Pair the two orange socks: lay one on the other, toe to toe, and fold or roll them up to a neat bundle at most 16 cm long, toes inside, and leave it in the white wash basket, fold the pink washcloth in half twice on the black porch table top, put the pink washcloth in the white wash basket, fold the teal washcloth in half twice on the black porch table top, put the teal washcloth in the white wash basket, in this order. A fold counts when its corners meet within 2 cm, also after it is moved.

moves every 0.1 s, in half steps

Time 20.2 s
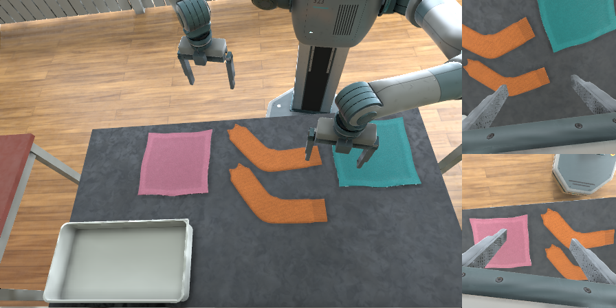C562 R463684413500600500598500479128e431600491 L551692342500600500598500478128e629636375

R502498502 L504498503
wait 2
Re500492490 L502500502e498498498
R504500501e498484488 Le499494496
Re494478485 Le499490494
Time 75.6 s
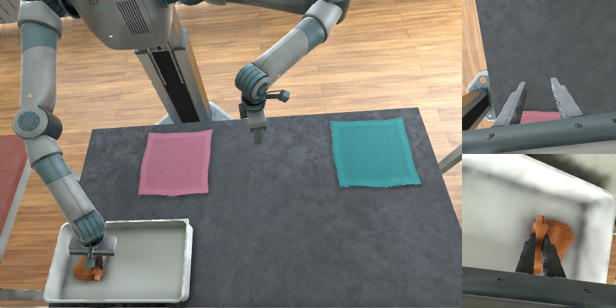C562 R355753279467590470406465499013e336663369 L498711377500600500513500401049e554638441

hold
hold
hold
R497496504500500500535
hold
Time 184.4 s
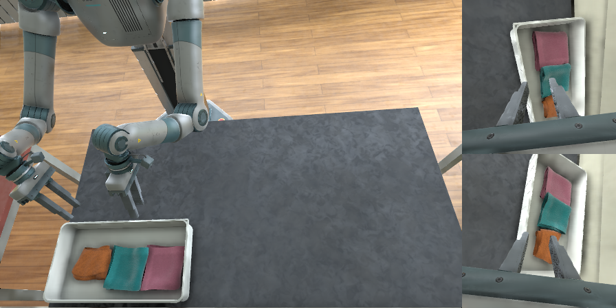C562 R349712316543582463501458409042e293704406 L403710315494591458501458409042e441705398

hold
hold
hold
hold
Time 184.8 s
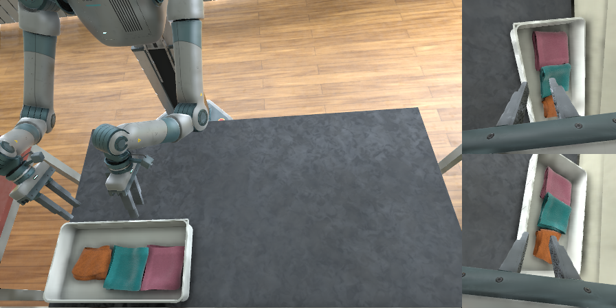C562 R349712316543582463501458409042e293704406 L403710316494591458501458409042e441705398

hold
hold
hold
hold
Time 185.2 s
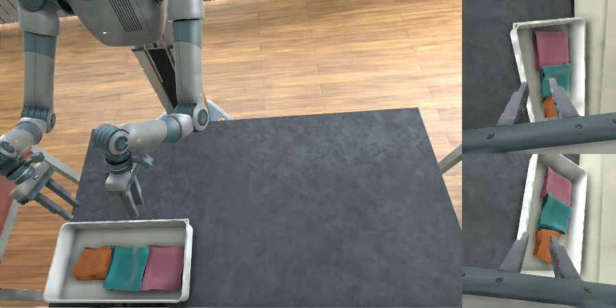C562 R349712316543582463501458409042e293704406 L403710316494591458501458409042e441705398

done
